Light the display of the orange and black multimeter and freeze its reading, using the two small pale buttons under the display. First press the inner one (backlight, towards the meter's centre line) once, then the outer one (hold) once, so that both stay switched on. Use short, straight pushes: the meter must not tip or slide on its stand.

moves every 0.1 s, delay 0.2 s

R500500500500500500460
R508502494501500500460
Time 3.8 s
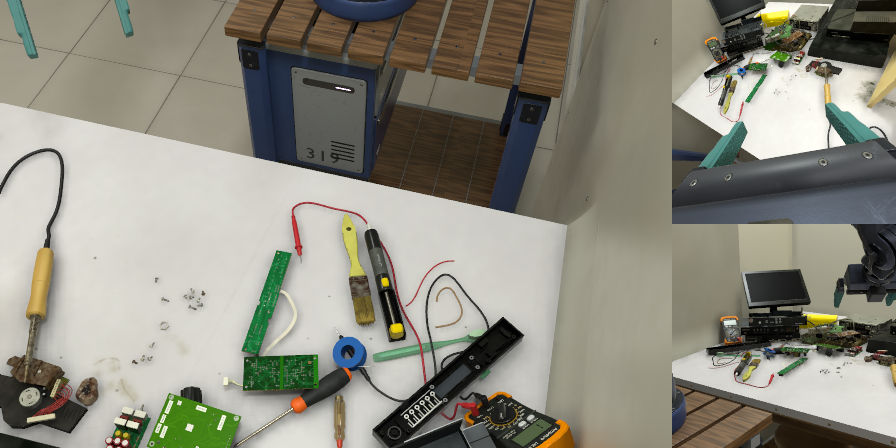C553 R419653436528562426407499464110e469516514

R520506485502499501460
R535510473503498502500
R547512464504498502500
R553513459505498503460
R557514456506498503460
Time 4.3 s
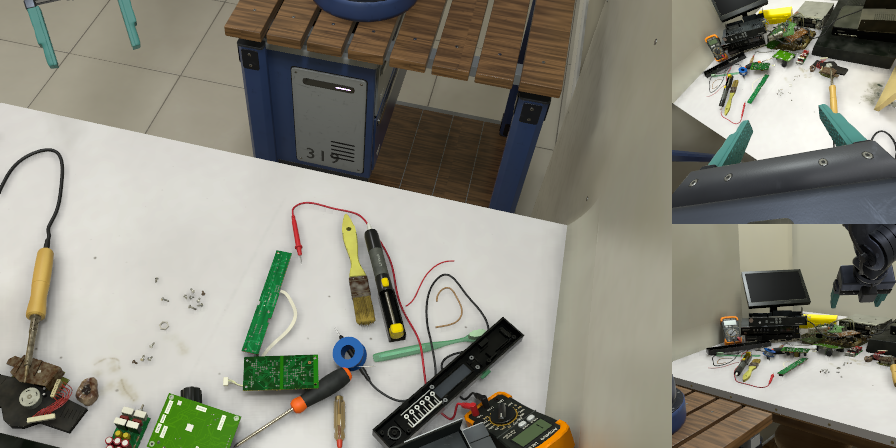C553 R427656429528564428407499463071e471516511

R558514456506497503460
R559514456506497503467
R559513456505497503500
R559512456505498503500
R559512456505498502500
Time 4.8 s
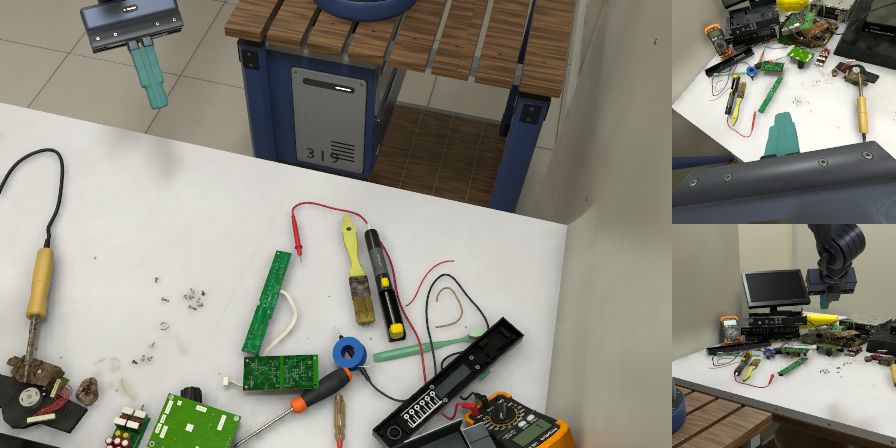C553 R448661413528570434408499460000e476515506

R559512456505497502500e502505476
R559513456505497502500e500506474
R559512456506497503500e499508471
R559512455506497503500e501509468
R559512455505498503500
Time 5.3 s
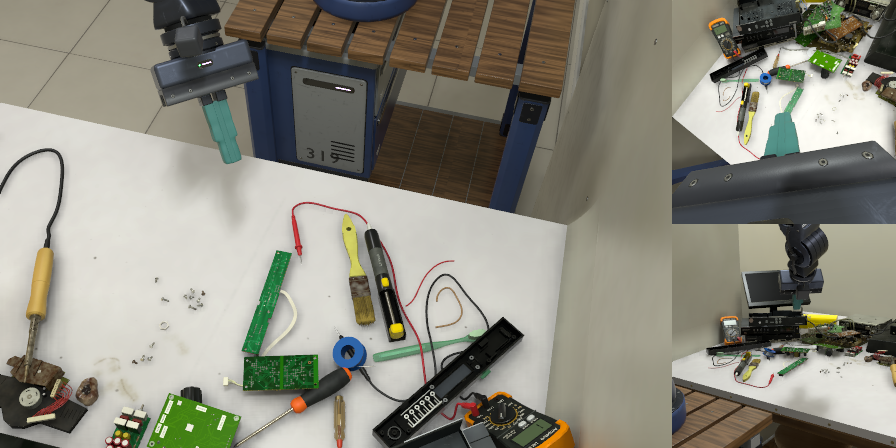C553 R471666396528576441410499456000e478516497

R559513455505498503500
R558513456505498503500
R558513456505497503500
R558513456505497503500e517515454
R557514456505497502500e523515454
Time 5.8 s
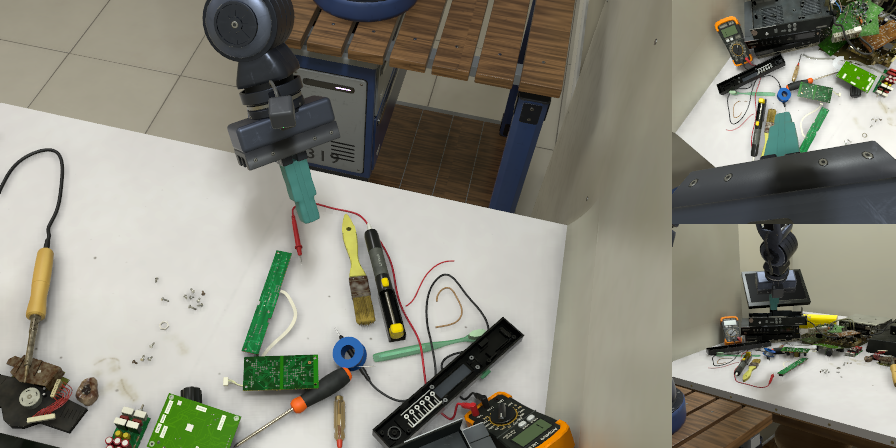C553 R497672376526582448412498453000e480522479

R556514457505498502500e532515454
R554514458505498502500e539515455
R554515458505498503500e546516456
R553516458505498503500e548519457
R554519458505498503500e549521457
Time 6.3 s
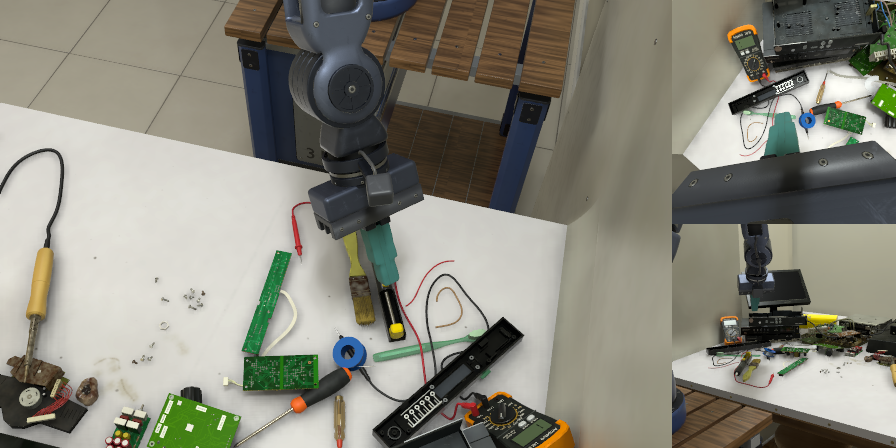C553 R517677361525585455413499450000e489527464

R553521458505498503500e552524458
R554524457505498503500
R551525458505498503500
R545525463505498502500
R535522471504498502500
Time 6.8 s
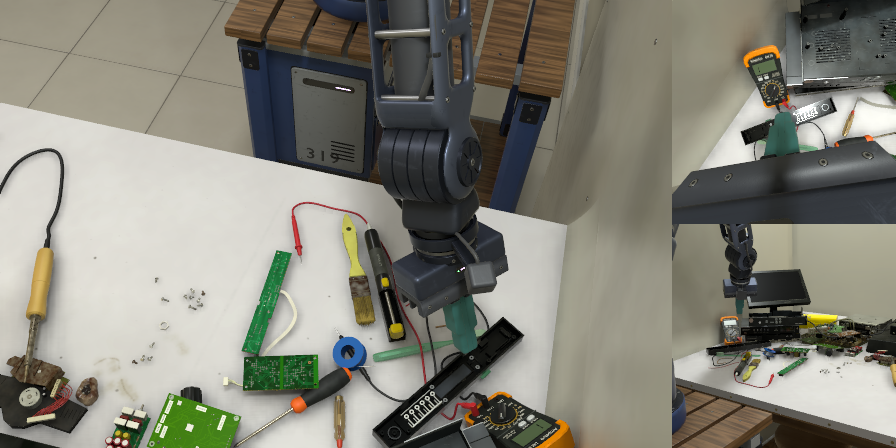C553 R538685344523590462415500447000e509535447

R524518480
R515512487501499501500
R508508492
hold
hold
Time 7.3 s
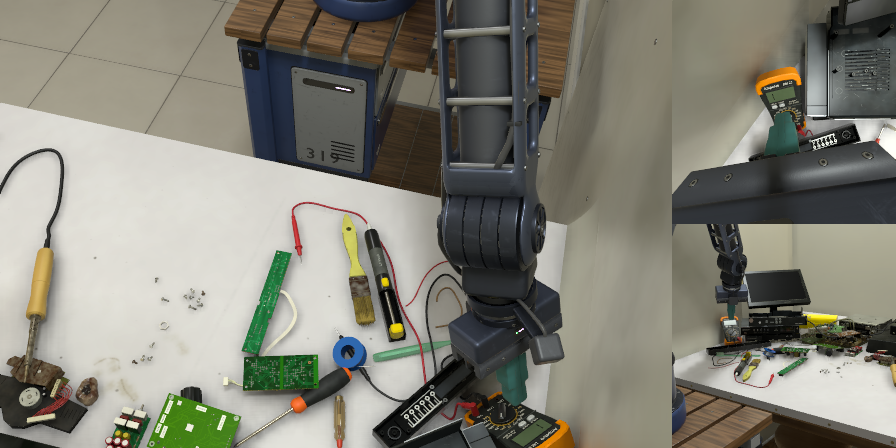C553 R550693334522592467416500445000e525545436

hold
R500500500
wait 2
R502510496500499500500
R503518493
R503523492
R502519495500499500500
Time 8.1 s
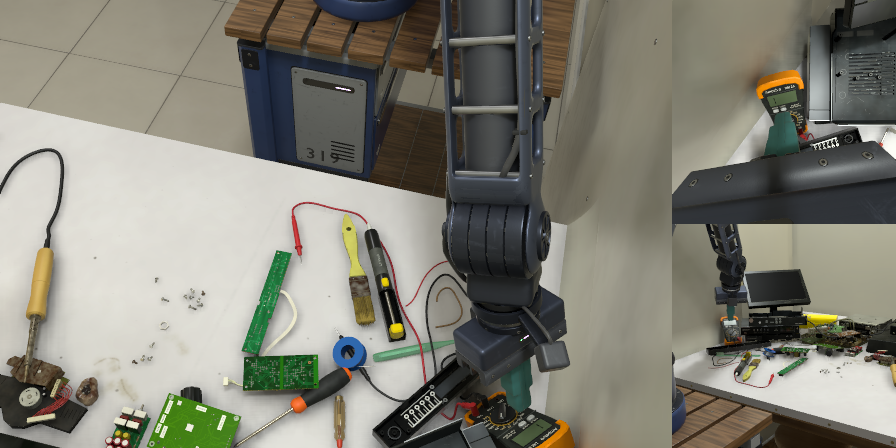C553 R551695333522592467417500445000e526546435

R500515498
R500510500
R500508500
R500506500
hold
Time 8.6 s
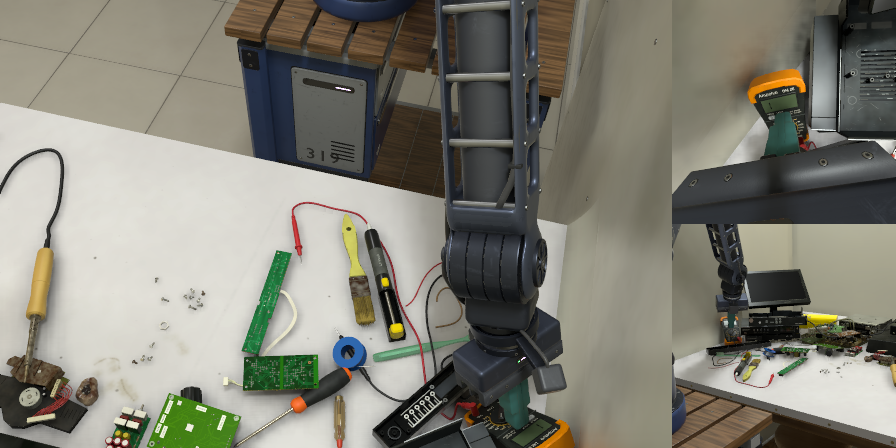C553 R552702331522592467417500444000e525551429

hold
R499500501
R499496502
R501492504
R504489506
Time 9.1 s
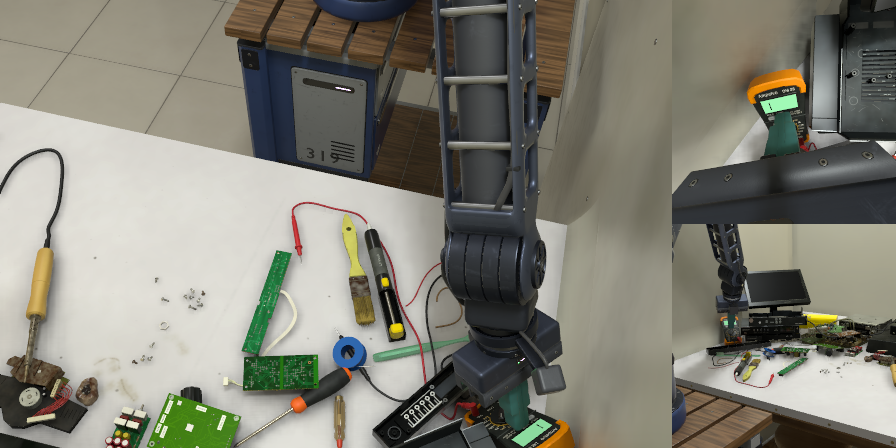C553 R552702331523591467417500444000e524552429

R510489508
R513492508
R513496506
R508501503
R504506501
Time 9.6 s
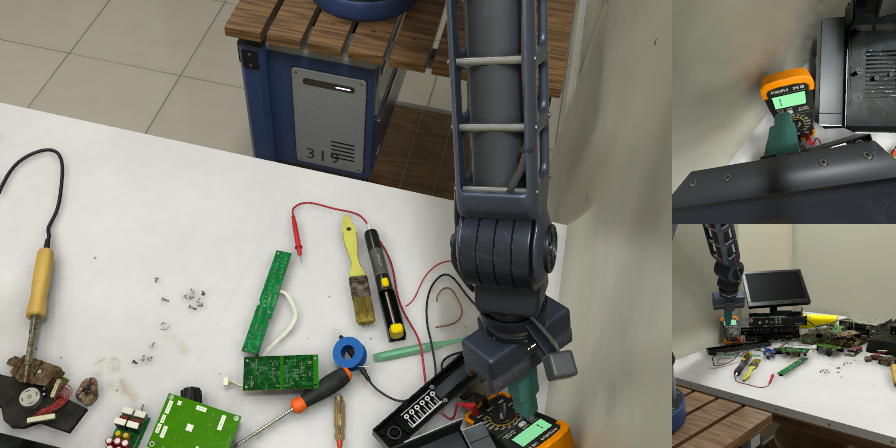C553 R554699333522592467417500444000e527549432

R502509500
R501510500
R500509500
R499507500
R499506500
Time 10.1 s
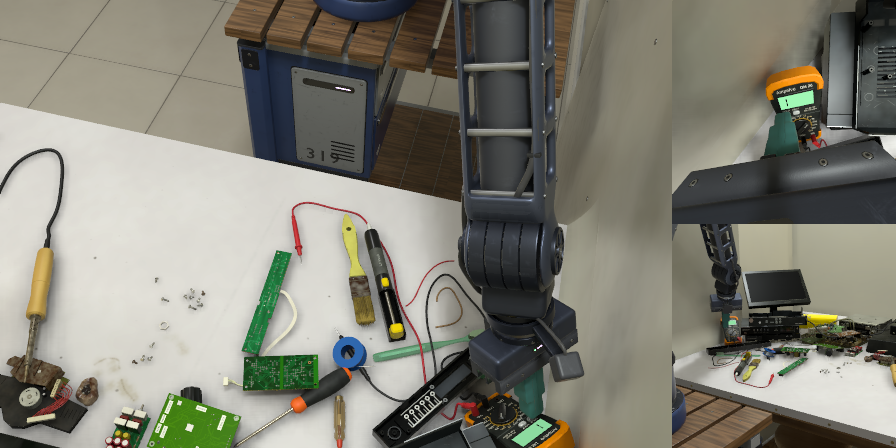C553 R556701334522592467417500444000e528550431

hold
hold
R499500501
R498495502
R496486505
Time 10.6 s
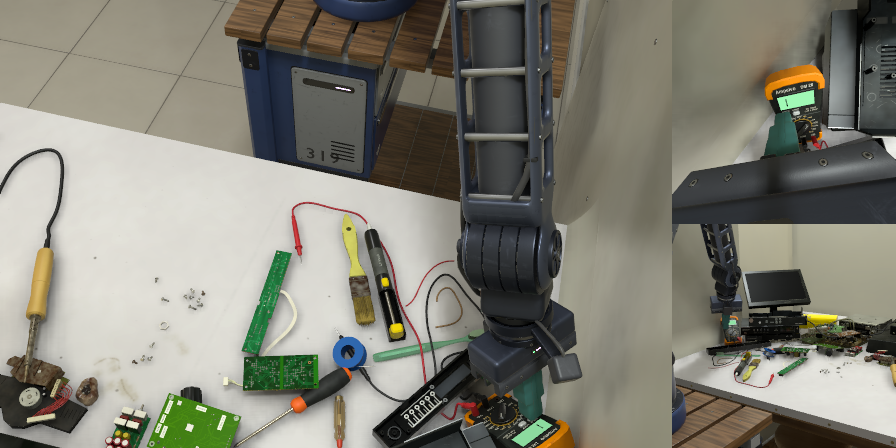C553 R556702334523591466417500444000e527551430

R494477508
R494473509
R494477508
R497485505
hold
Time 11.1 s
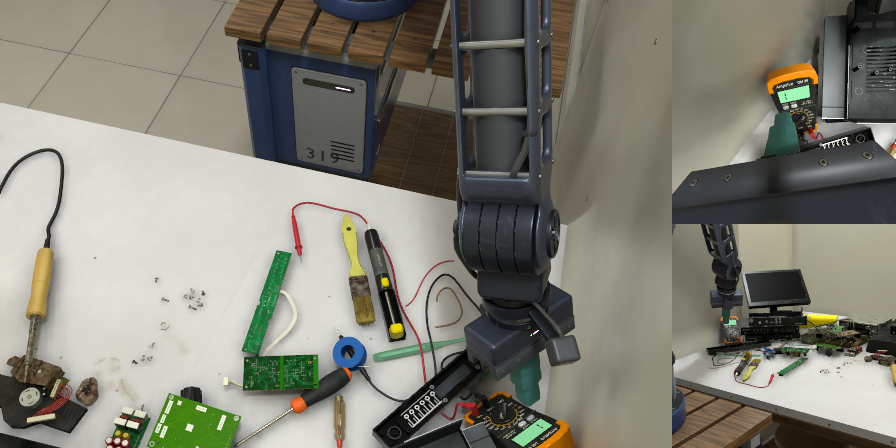C553 R554696336522592467417500444000e527547434

hold
hold
hold
R496487509500500500540e494490511
R492474517500500500540
R488460527500500500540
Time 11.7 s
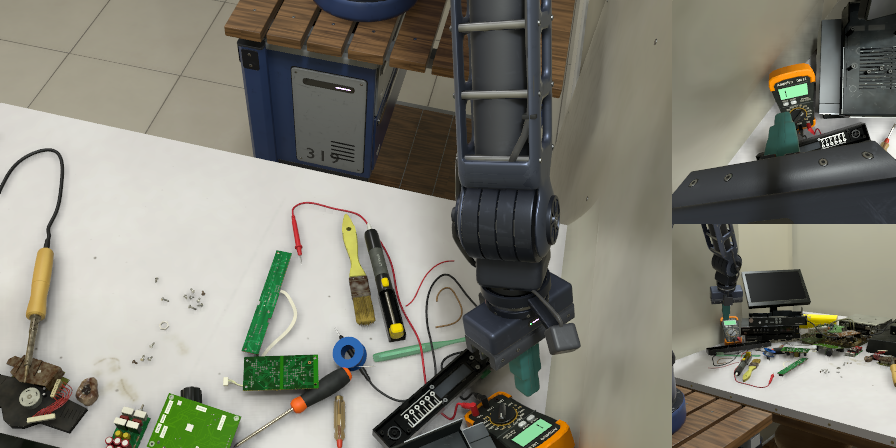C553 R554693337522592467417500444000e527544437

R486455530500500500540
R486457530500500500540
R488462526500500500540
R491473519500500500540
R494482513501500500522
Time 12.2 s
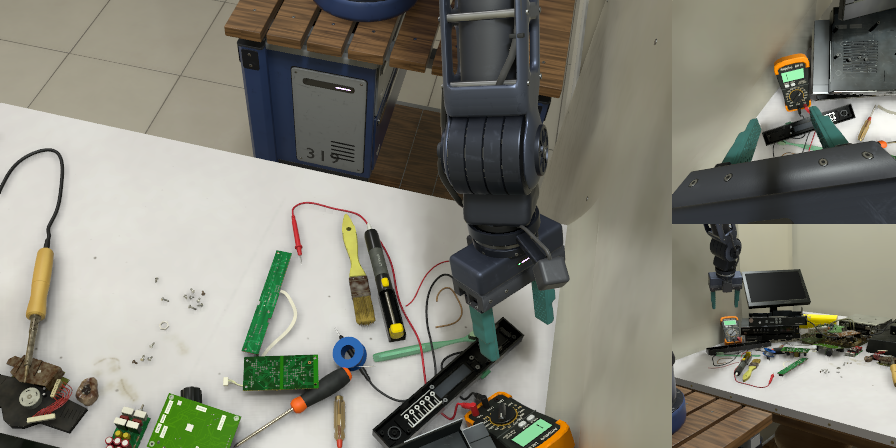C553 R549678347522592467417500444079e524534450

hold
R499496503
hold
hold
hold
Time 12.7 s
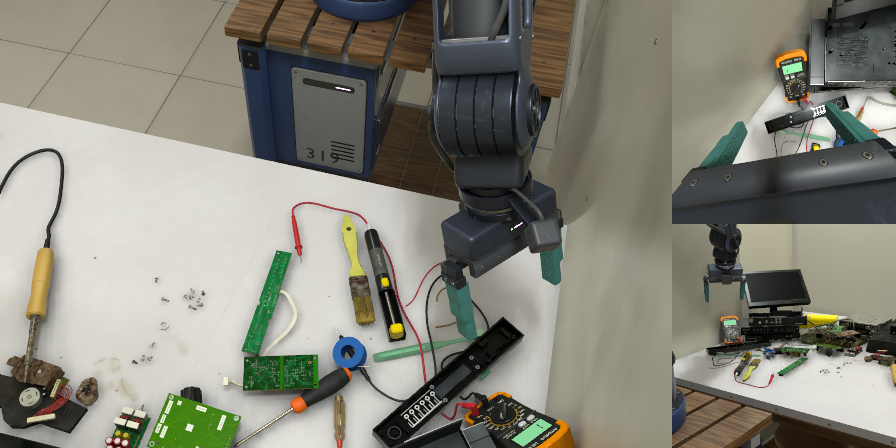C553 R547672351522592467417500444110e523528457

hold
hold
hold
hold
hold
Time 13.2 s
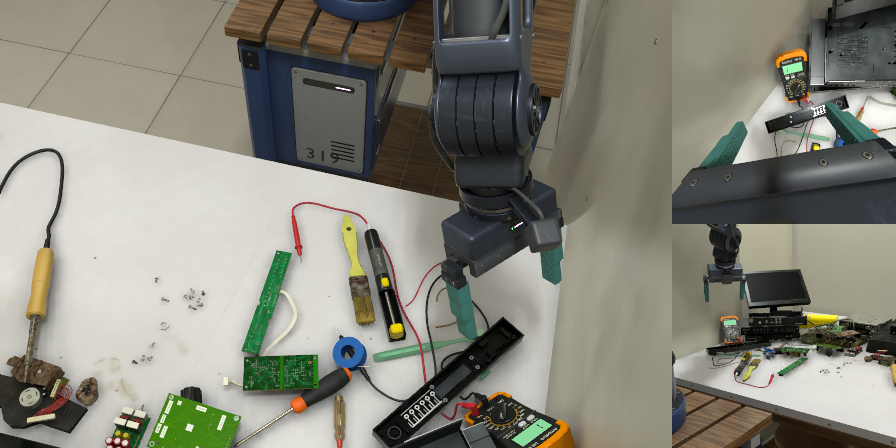C553 R547672351522592467417500444110e523528458

hold
hold
hold
hold
hold
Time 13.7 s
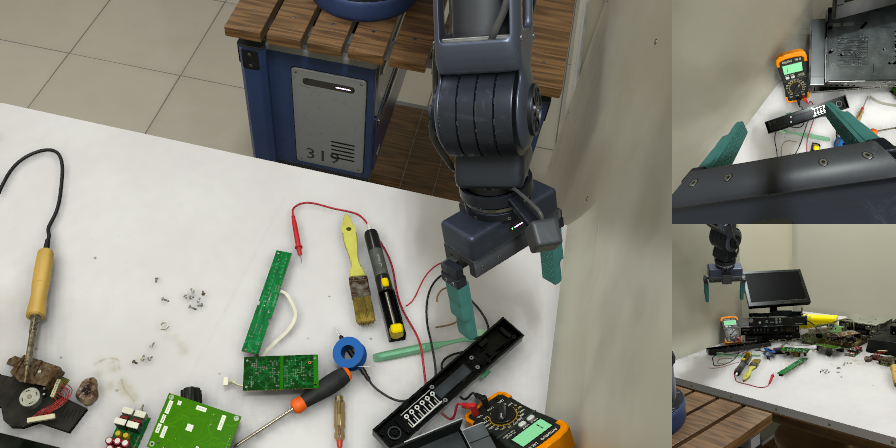C553 R547672351522592467417500444110e523528458

done
